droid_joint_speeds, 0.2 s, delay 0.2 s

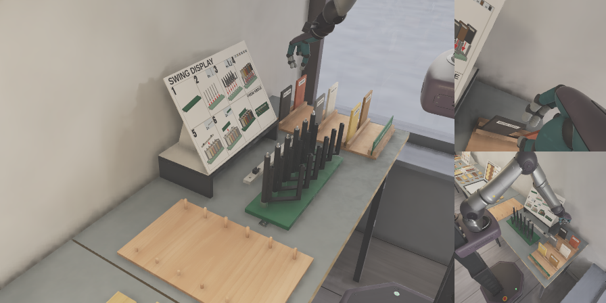R joints 25 55 0 91 -70 -7 61, 615 -218 243, 0 0 -100, 97 -25 0, 21, tips 15 29 125, 24 65 125, 6 65 125, -10 40 66, -22 39 59. Torso joints 955. Base. Camera 31 1121 773, 47 -71 -53, -83 -56 1

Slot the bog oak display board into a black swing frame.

[-0.01, 0.44, 0.00, -0.46, -0.14, -0.02, 0.11, 0.79, 0.000, 0.000, 0.000, 0.000, 0.000, 0.000, 0.000, 0.000, 0.000, 0.000, 0.000, 0.000, 0.000, 0.000, 0.000, 0.000, 0.000, 0.000, 0.00]
